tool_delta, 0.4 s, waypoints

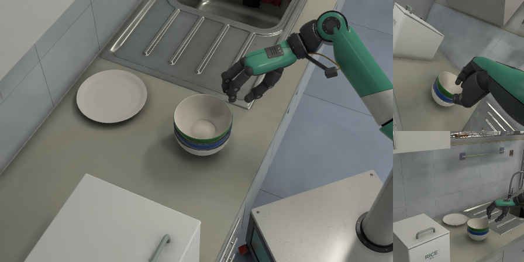R 123 1007 882, -40 91 -9, -89 -42 -20, 29, tips 21 34 153, 30 83 155, 6 83 154. Camera 1175, 1 79 61, 100 -1 0

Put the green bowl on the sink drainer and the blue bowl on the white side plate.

R500501558501500500479t502519495i500487496m500493498
